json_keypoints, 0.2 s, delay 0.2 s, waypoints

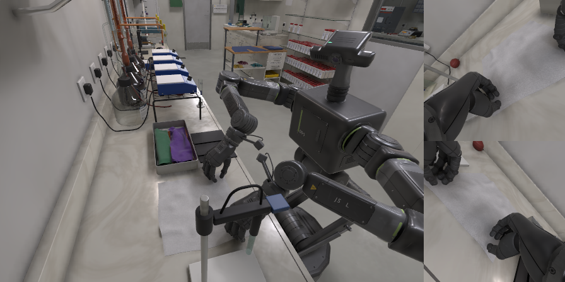R 502 59 16, 1 0 -100, 96 29 1, 16, tips 15 31 125, 21 62 125, 4 62 125, -13 63 122, -28 64 109. L 500 263 15, 2 -1 -100, -100 -4 -2, 8, tips 16 -36 124, 21 -59 125, 4 -60 125, -13 -54 122, -28 -56 109. Base. Camera 675 561 547, -23 -79 -57, -96 26 2
{"right": {"points": [500.9, 58.7, 135.6, 484.8, 53.8, 15.4, 519.4, 64.1, 15.8], "thumb": [14.8, 31.0, 124.6], "index": [20.9, 62.3, 125.2], "middle": [4.2, 62.0, 125.2], "ring": [-12.5, 62.8, 121.6], "little": [-27.7, 64.5, 109.1]}, "left": {"points": [497.9, 263.6, 134.7, 485.5, 262.4, 14.5, 514.0, 263.5, 15.0], "thumb": [15.5, -36.0, 123.8], "index": [20.9, -59.0, 124.7], "middle": [4.0, -59.8, 124.7], "ring": [-12.8, -54.3, 121.7], "little": [-27.9, -56.3, 109.5]}, "base": [0.0, 0.0, 0.000]}

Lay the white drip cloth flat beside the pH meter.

{"right": {"points": [478.4, 58.8, 133.6, 460.6, 53.2, 13.5, 498.0, 64.6, 13.8], "thumb": [15.3, 27.7, 125.1], "middle": [4.2, 62.1, 125.2], "ring": [-12.5, 62.9, 121.5], "little": [-27.7, 64.6, 109.1]}, "left": {"points": [475.7, 263.6, 132.7, 461.9, 262.3, 12.6, 491.9, 263.5, 12.9], "thumb": [15.6, -34.4, 124.2], "index": [20.9, -58.6, 124.7], "middle": [4.0, -60.1, 124.1], "ring": [-12.9, -55.2, 121.8], "little": [-27.9, -56.2, 109.5]}, "base": [-0.2, -0.1, 0.000]}
